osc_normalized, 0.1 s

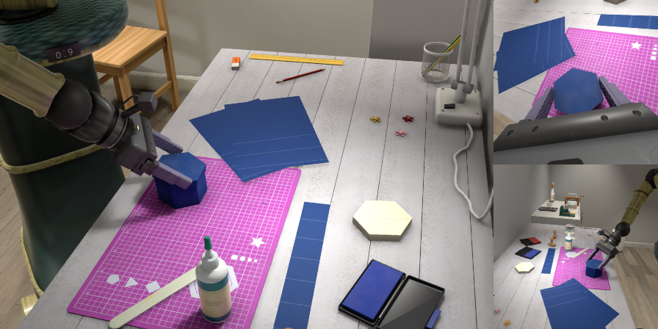R 427 148 742, 14 68 -72, 97 -24 -4, 84. Camera 1182 -91 1311, -72 36 -59, 48 88 -6

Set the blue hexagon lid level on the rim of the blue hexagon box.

[-0.002, -0.003, -0.004, 0.019, -0.022, 0.000, -0.51]
